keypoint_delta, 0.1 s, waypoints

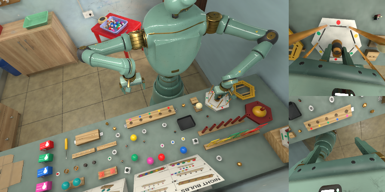R -145 733 479, 0 100 1, -98 0 -20, 110. L 427 978 531, 0 100 0, -99 0 -11, 32. Base. Camera 1042, -10 86 50, 99 11 0

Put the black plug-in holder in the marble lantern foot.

R500500502499501497499500498 L500506500532500504468500496 B500500500
